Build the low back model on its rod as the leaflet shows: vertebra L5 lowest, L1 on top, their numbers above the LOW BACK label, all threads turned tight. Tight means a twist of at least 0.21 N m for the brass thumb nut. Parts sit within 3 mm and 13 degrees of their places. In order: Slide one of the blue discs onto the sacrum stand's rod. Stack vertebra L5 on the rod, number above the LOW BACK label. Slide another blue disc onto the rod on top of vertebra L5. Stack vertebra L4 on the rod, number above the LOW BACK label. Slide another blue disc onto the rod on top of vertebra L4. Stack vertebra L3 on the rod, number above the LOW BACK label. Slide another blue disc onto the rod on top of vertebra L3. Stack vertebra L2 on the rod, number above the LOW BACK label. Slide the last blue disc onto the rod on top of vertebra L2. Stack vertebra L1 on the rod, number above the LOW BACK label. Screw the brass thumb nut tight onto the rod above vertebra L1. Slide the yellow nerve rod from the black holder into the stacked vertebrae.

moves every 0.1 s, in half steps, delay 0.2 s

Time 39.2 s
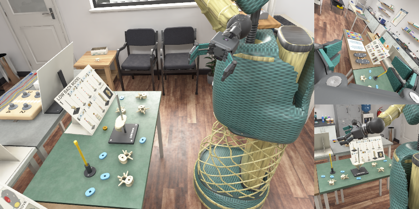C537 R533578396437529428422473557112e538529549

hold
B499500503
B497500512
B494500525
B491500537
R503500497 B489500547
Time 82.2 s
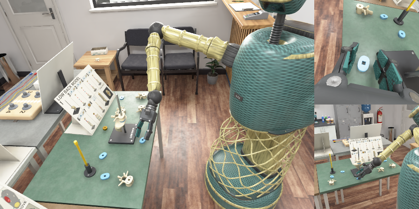C537 R462705448466561428410500543049e490608592

hold
R502500501500500500469
hold
hold
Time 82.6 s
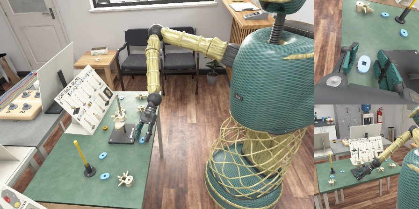C537 R462707447466560428410500543049e490610591

hold
hold
hold
hold
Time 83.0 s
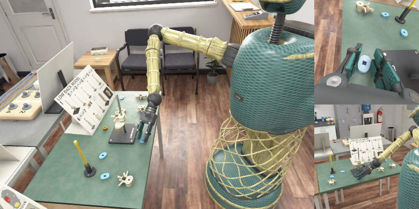C537 R462707447466560428410500543031e490610591

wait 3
R500470500
R500440500
R503420499
R503410497
R499400497
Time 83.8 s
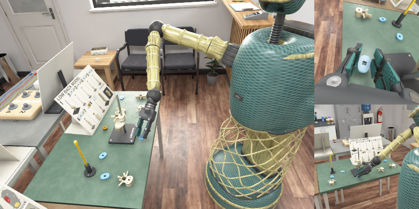C537 R462699447466560428410501543031e491604592

R498396499
R501392498
R501392496e558370473
R499392497e566368468
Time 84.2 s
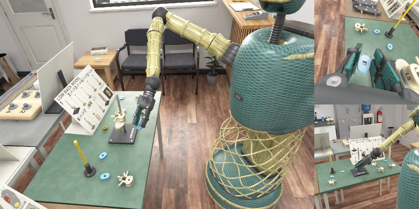C537 R462677447466560428410500543031e498584591

R499392497
R500392500
R501392498
R499392497
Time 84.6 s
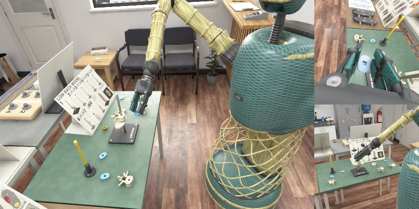C537 R462653447466560428410500543031e512557586

R496394499502498501500
R485404505502494501500
R469420514500488500500
R440456528500478500500e517480468
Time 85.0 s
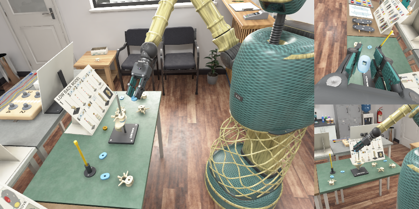C537 R462630447467561428409500542031e534530573

R417490543500468500500e462520492
R405508551498464499500e435540503
R412512550497466501500e428546502
R442526533499476502500e437542503
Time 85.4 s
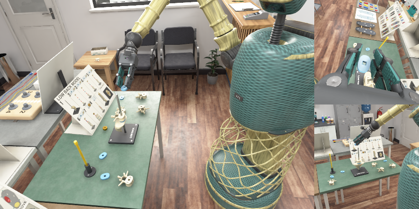C537 R451622454478561424404500527031e541523563

R470542516500488500500e450538507
R487540506500496500500
R497528501
R503518499
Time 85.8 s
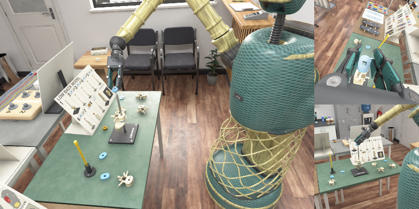C537 R437629462494560421400501508031e527532564

R503514499
hold
hold
hold
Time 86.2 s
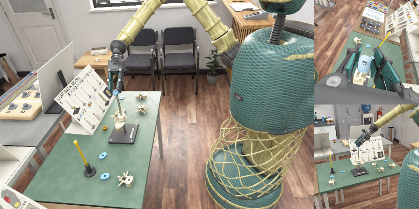C537 R436633462494560421400500508031e525535565

hold
R501500498
R501504498
R501518498
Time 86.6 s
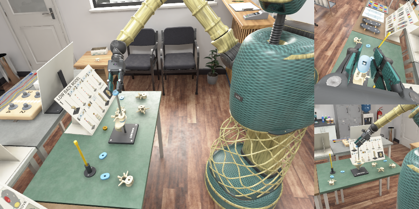C537 R436633462494560421400500508031e524535565

R501536498500502500500
R500562500
R501582498
R501594498
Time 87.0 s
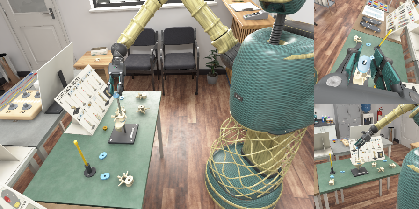C537 R436637462493561421400500509032e523536566

R501592498
R503590499
R503586499
R504560500
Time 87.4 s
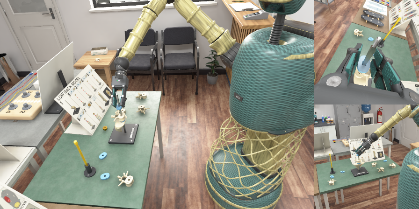C537 R436659462493560421400500509031e512547569

R503534499
R503512499
hold
hold
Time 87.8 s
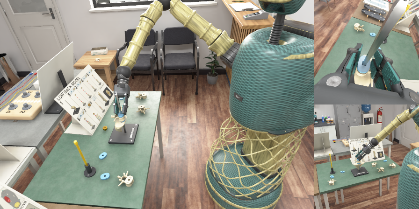C537 R436669462493560420400500509031e505557572

R500500500500500500500
hold
hold
hold
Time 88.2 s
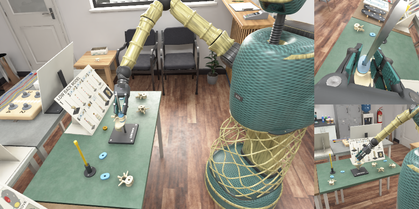C537 R436669462493560420400500509031e505557573

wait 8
R501500498500500500517
hold
hold
hold
R501496503
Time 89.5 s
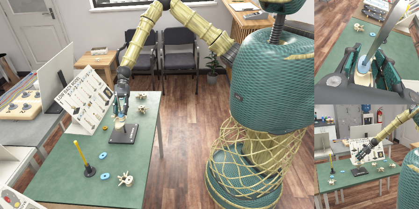C537 R436670462493560420400500509046e505557573

R503484525503500499500
R508470552503500499540
R510466575500498500540
R510476590500494500540
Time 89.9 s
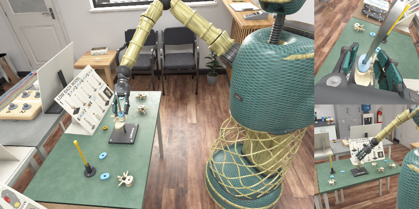C537 R436668464493560421400500509048e507555573

R509500598500490500536
R511522599502488501500
R513534599503488499500
R515534600501488498500
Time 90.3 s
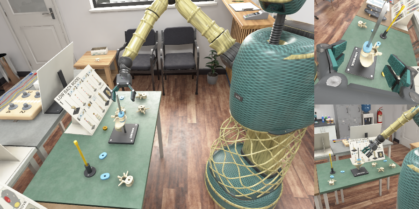C537 R439664483496560420400500505107e515552584

R515534600501486498500
R512534601502488501500
R513532599502488501500
R515532600503488499500
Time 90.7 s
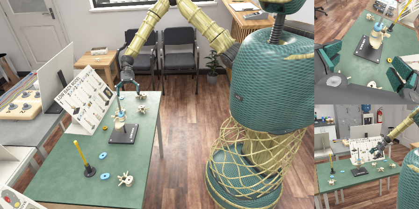C537 R442671505503561420400500496112e519556594

R512534601503490499500
R513534599500490500500
R513532599500488500500
R514532602503488499500e508528535
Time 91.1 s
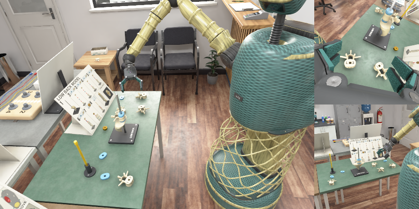C537 R445678528509561422401500488112e522561603

R513534599503490499500e508530535
R515536596502490501500
R514544570502492501500
R512550535500494500500
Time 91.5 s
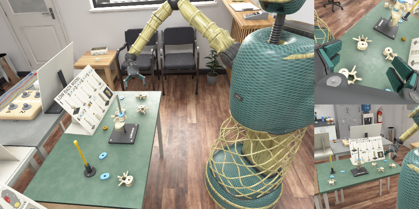C537 R448686550515561422402500481112e524567612

R508536512
hold
hold
hold
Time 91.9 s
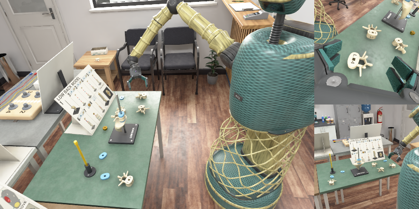C537 R450695560519561423403500476112e523574616

R501498496
hold
hold
R501500498
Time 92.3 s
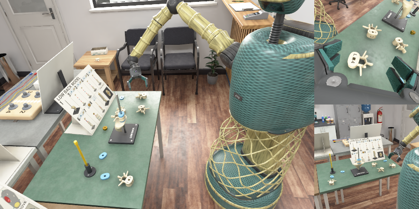C537 R450695560518561423403500476112e523573615

hold
hold
hold
hold
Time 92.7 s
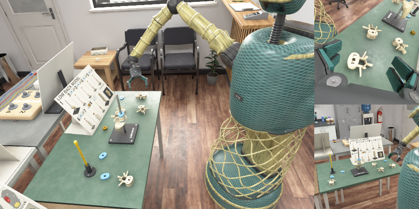C537 R450695560518561423403500476112e523574615

R508516490502500501488
R514536486
R513544484
R508544484
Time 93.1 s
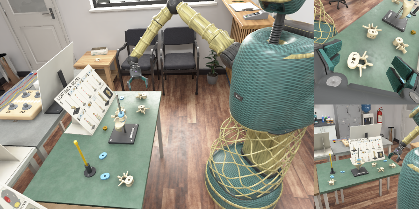C537 R451696559518562424403500476112e523574615

R508538486
R505528487500500500500
R504514491
R501502496
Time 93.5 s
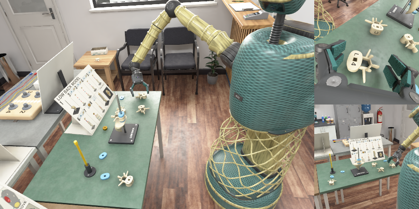C537 R453706556519562424403500476100e519580616

hold
R503498499500500500469
hold
R500500500
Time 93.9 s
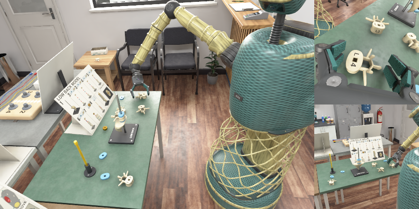C537 R453708555519562424403500476100e518581616

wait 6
R500500500
hold
hold
R500472500
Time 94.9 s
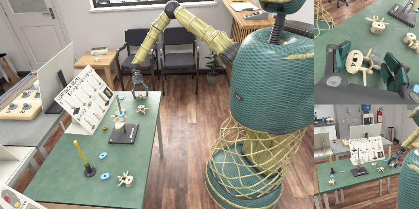C537 R453708555519561423403500476082e518581616

R501444498
R499422485e525450490
R495416468500502500500e523448485
R490418449500504500500e516448476
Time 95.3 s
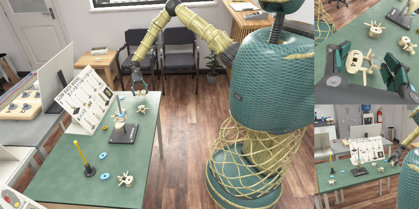C537 R453701555518562423403500477082e521577615

R487422433501506498500e509454471
R486426424501506498500
R484428425500506500500
R481430426499508502500
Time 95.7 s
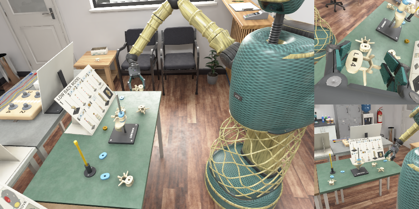C537 R450683543516562423402501480082e525564610

R481432428497508501500
R482432431498506499500
R481430426498508499500
R483430421500508500500
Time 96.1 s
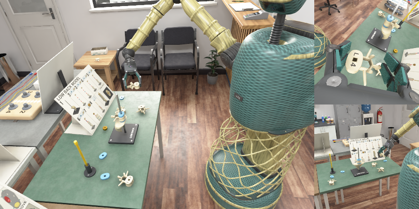C537 R446668527512562422401500485082e526555602

R485432421500508500500
R483434423499508502500
R482436424499508502500
R483436423500508500500
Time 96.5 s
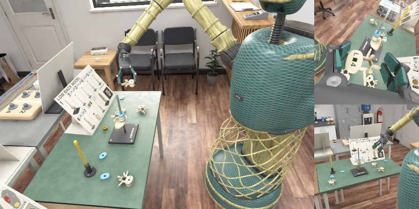C537 R442652510507562422400500491082e527546591

R484436419498510499500
R481438416497510501500
R480442417499510502500
R479446415500510500500
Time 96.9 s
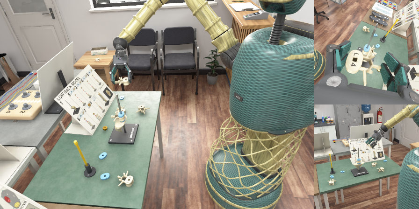C537 R438638492502562421400501498082e528538580

R481450411500512500500
R480458409499512502500
R478470412499512502500
R485504439500510500500
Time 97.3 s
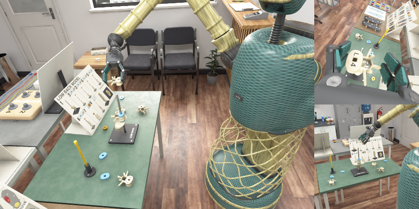C537 R433627473496562422400500505082e528532567

R491534467498506499500
R497538490497504501500
R499528502
R502518501
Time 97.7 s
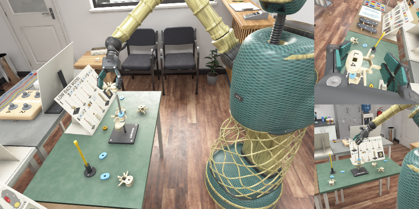C537 R430629461491562422401500511082e525532557

R503512499
R500508500
hold
hold
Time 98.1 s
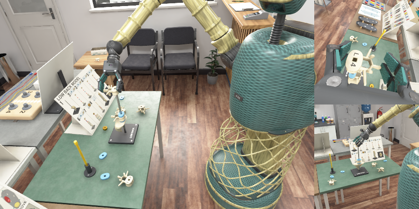C537 R430633461491562422401500512082e523534559

hold
R503514499
R502534501
R500560500
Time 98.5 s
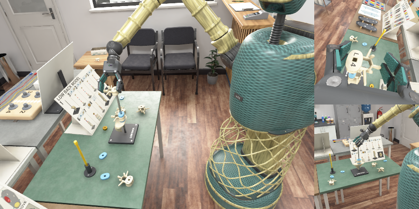C537 R430634461491562422401500512082e522534559

R500576500
R501586498
R501584498
R501584498
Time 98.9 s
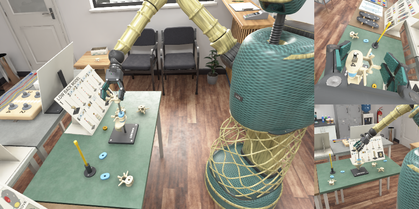C537 R430648461491562422401500512082e516540561

R501582498
R501556498
R500530500
hold
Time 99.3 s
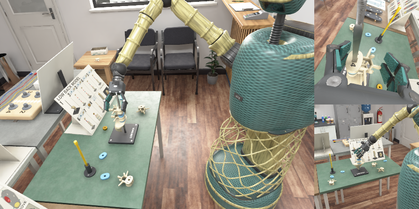C537 R430666461491562422401500512082e507551564

R503502499
hold
hold
R500500500
hold
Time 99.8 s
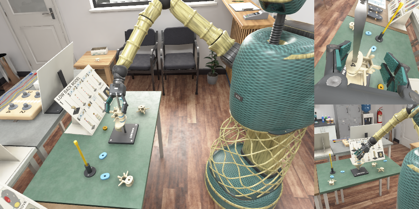C537 R430668461491561422401500512082e505554565

hold
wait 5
R500500500500500500517
hold
hold
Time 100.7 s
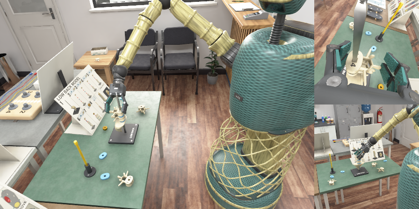C537 R430668461491561422401500512082e505554565

R501498498
R502494505
R504478529
R509462555
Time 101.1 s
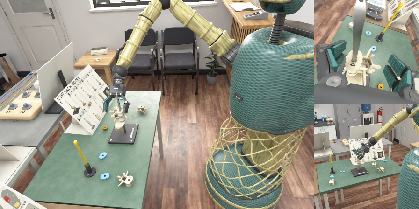C537 R430668461491561422401500512099e505554565

R510446575
R514440580500500500486
R524438578502502501500
R540446563501506498500
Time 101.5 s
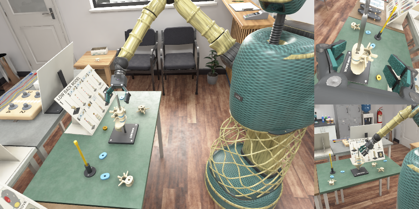C537 R432659475490561422401500512099e512549572

R568470524501512498500
R590498483500518500500
R595514459500522500500
R590520449500524500500
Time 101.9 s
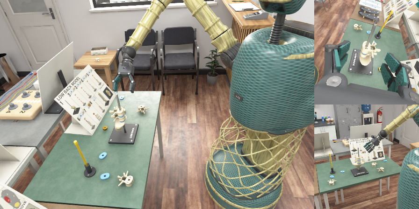C537 R443650484485561422402500519085e527540581

R581526441500526500500
R570530435500526500500
R554530433498526499500e434616560
R538528435498526499500e428594515
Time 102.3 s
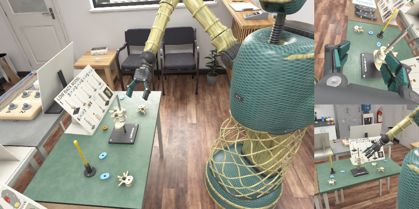C537 R462655472469561427408499538085e530546596

R526526427497528501500e423560466
R513530417497530501500e419526415
R498536411497532501500e417512382
R485540406497532503500e417516365
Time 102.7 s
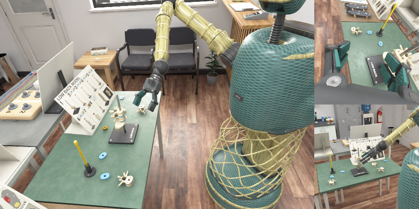C537 R469661457454560435418500557085e514565599

R472540406497532503500e424520357
R461538406499530502500e436522355
R454538409499528502500e450522358
R446538413499528504500
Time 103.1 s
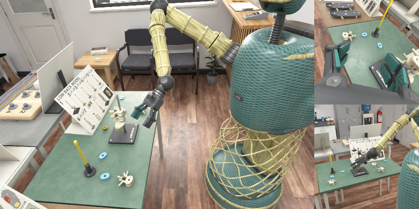C537 R465670437439559447435500576085e497568571

R441536415499528504500
R437534418499526502500
R434534421499524502500
R434534421497524501500
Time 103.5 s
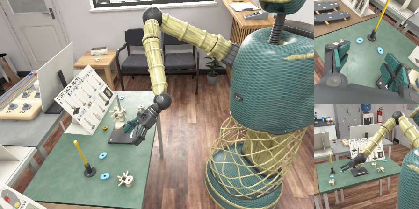C537 R454677420429558460450500587085e488573541

R432534420499524502500
R432534420499524502500e497544385
R436536426499522504500
R444544446499516504500
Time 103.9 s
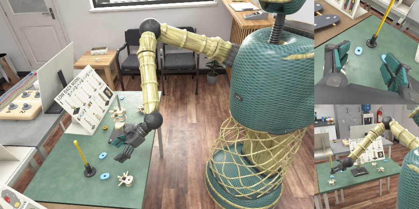C537 R437685401422557476470500595085e484581517

R455544466499508502500
R476526484
R494506493
R499498497
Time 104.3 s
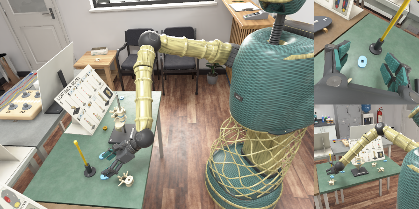C537 R426694392419556484481499598085e483592500

hold
hold
R490518498500500500464
R481536499
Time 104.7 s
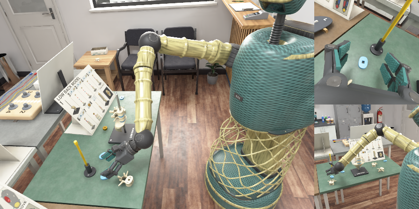C537 R426694391419556483480500598085e483593499

R479548498
R479544498
R485536499
R488528498
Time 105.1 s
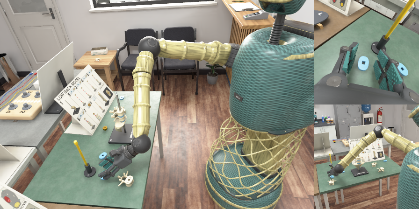C537 R422702391419556484480500598049e482598497

R494518498
hold
hold
R500500500500500500469
